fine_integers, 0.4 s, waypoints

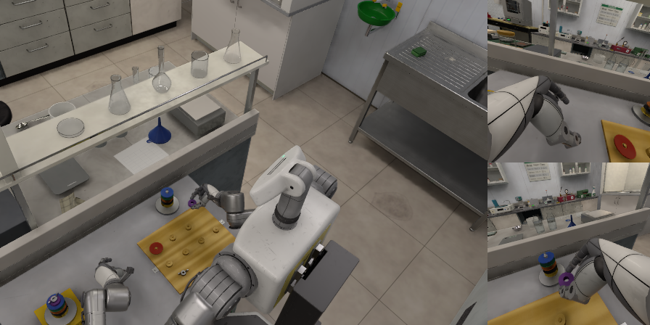R 512 -156 122, 45 48 -76, 73 -68 0, 17, tips 15 27 134, 17 73 135, 7 47 72, -11 44 64. L 520 232 99, 22 -68 -70, -95 -31 0, 45, tips 12 -9 134, 16 -93 136, 7 -47 81, -11 -43 72. Camera -155 612 1523, 35 -58 -74, -77 -63 13
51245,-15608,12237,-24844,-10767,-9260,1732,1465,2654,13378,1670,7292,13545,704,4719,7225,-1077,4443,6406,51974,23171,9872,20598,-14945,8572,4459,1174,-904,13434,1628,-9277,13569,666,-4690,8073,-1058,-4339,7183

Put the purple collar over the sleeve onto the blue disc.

60057,-15648,13637,-25110,-10270,-9435,285,1453,3180,13277,1653,6876,13473,699,4721,7216,-1075,4446,6398,51947,23158,9865,20587,-14839,8731,4443,1162,-931,13434,1632,-9273,13572,660,-4692,8044,-1084,-4342,7163
